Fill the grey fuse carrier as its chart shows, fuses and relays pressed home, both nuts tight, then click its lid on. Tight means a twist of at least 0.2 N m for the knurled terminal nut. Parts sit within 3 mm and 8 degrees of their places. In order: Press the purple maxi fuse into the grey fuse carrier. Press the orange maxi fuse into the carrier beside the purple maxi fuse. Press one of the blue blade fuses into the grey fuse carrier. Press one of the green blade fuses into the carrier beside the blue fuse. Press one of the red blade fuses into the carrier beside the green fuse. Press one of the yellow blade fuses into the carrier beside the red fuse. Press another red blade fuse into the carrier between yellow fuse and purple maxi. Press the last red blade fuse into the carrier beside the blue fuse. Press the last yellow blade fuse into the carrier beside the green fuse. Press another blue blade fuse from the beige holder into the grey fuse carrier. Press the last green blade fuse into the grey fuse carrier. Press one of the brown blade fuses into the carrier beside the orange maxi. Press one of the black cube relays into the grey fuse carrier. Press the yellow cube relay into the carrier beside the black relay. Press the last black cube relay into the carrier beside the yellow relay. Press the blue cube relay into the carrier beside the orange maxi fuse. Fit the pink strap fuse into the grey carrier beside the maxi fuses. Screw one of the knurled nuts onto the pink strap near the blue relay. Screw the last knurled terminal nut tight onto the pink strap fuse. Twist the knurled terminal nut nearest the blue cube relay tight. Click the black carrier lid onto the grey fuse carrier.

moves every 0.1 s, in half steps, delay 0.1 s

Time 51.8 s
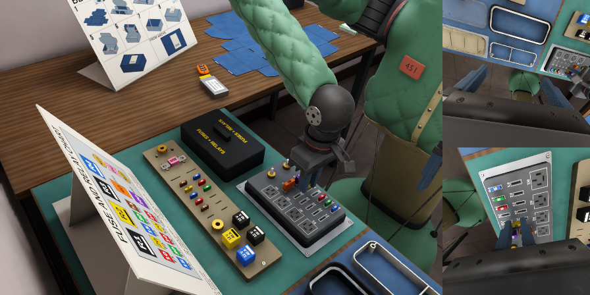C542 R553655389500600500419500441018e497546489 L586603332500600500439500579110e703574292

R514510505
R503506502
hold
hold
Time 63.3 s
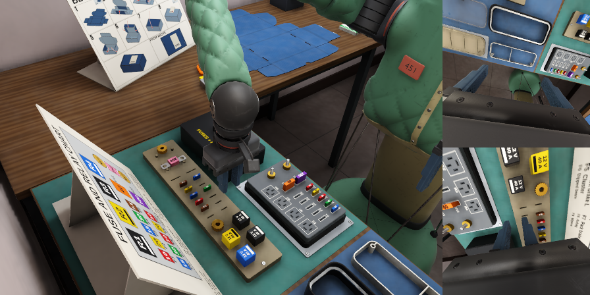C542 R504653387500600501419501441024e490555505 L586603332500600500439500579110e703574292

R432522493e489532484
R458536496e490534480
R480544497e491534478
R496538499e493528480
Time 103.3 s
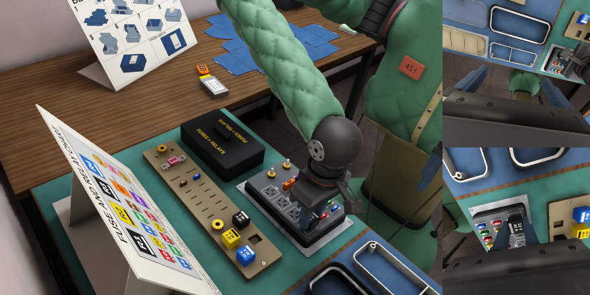C542 R549656367500600500419500441027e500551473 L586603332500600500439500579110e703574292

R500520503
R500524500
R499532502
R499540502
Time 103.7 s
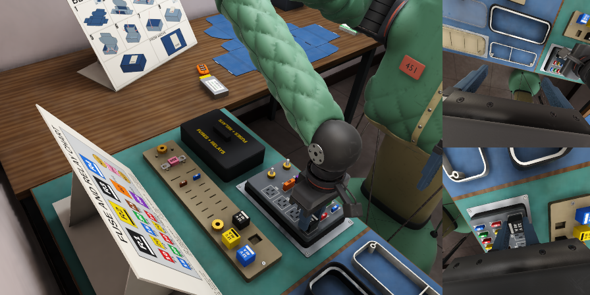C542 R549658367500600501419500441027e500552472 L587603332500600500439500579110e703573292

R499538502
hold
R499528502
R500516503
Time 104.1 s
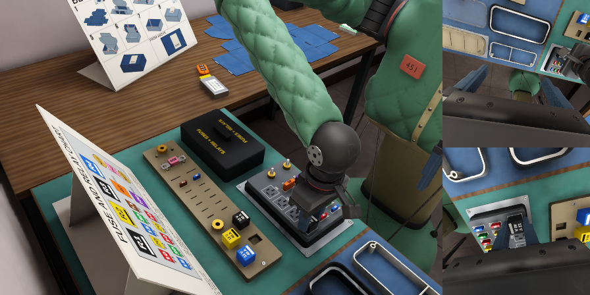C542 R549659367500600500419500441026e500553471 L587603332500600500439500579110e702574292

R500506503
R500500503e503502492
R502498501
hold
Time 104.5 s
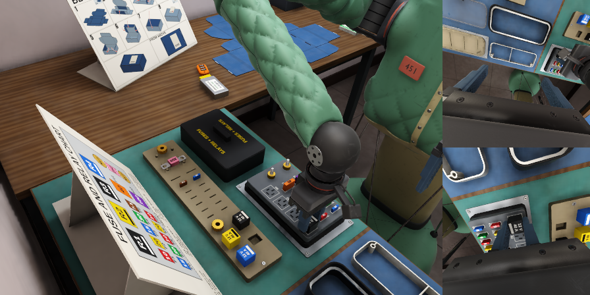C542 R549659367500600500419500441026e500553472 L586603332500600500439500579110e702574292

hold
hold
R500496503
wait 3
R500496503500500500510
R500496503500500500506
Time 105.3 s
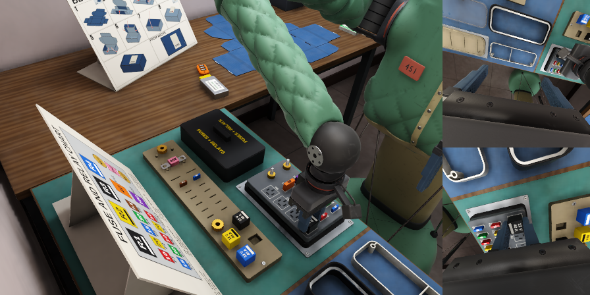C542 R549659367500600500419500441026e500552472 L586603332500600500439500579110e703574292

hold
hold
hold
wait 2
R502480501
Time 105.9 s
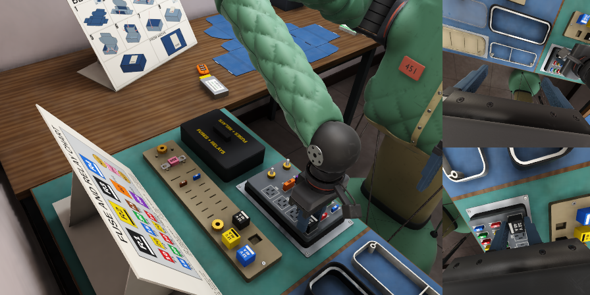C542 R549659367500600500419500441032e500552472 L586603332500600500439500579110e703574292

R499456502
R474448498
R443452492
R414472487e485518516
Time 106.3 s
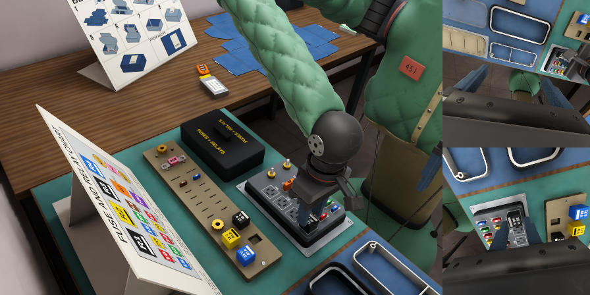C542 R547652367500600500419500441032e500550475 L587603332500600500439500579110e703574292

R392490483e483528512
R386498481e482534507
R389498484e483536502
R410504487e487532497
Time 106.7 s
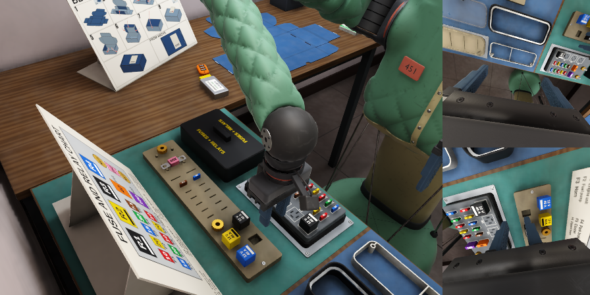C542 R525649363500600501419501441032e497553480 L586603332500600500439500579110e703574292

R427516490
R454534495
R478546499
R494550501
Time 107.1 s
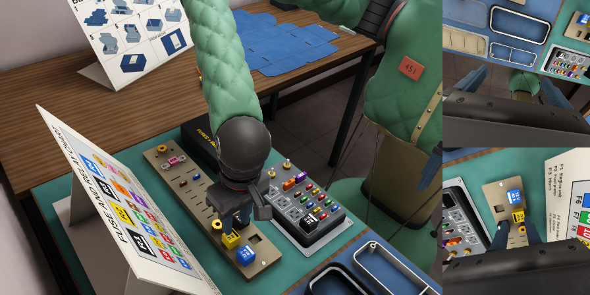C542 R509653360500600501419501441032e494559480 L586603332500600500439500579110e703574292

R499544502
R500528503
R500516503
R502504501
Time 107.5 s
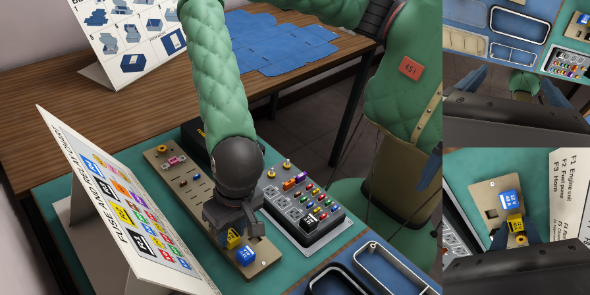C542 R508662360500600501419500441032e493564478 L586603332500600500439500579110e703574292

hold
hold
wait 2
R500498503500500500485
hold
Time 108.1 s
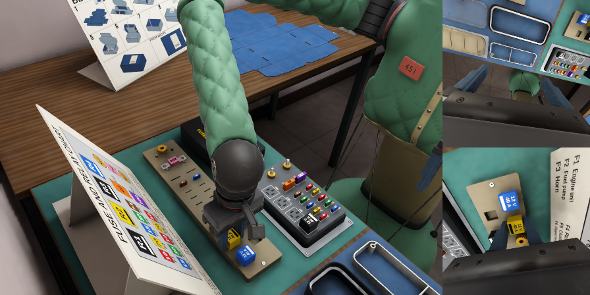C542 R508663360500600501419500441032e493564478 L586603332500600500439500579110e703574292

R500496503
R500496503
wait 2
R500496503
R500478503e503498492
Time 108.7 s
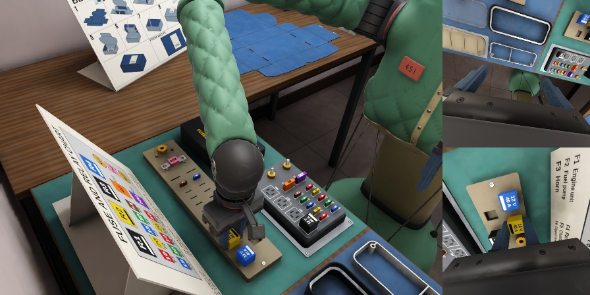C542 R508663360500600501419500441026e493564478 L586603332500600500439500579110e703574292

R503458502e506486499
R527452513e506480502
R559462528e505480506
R590476541e508476506
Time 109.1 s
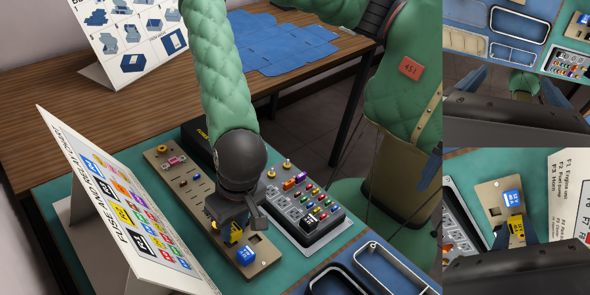C542 R510657361500600500419500441026e494560480 L586603332500600500439500579110e703574292

R609490548e509480502
R608496547e507484498
R597498544e508488493
R573498536e506492492
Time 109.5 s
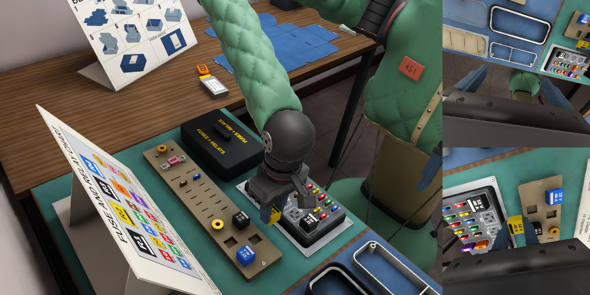C542 R532654370499600500419500441026e496553482 L587603332500600500439500579110e703574292

R549500525e503500490
R524500511e500506490
R509504504e498512489
R500504503e497512490
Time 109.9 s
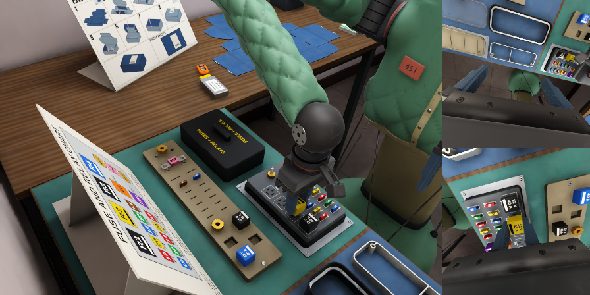C542 R543655375500600500419500441026e497550482 L586603332500600500439500579110e703574292

hold
hold
hold
R502498501
R502502501
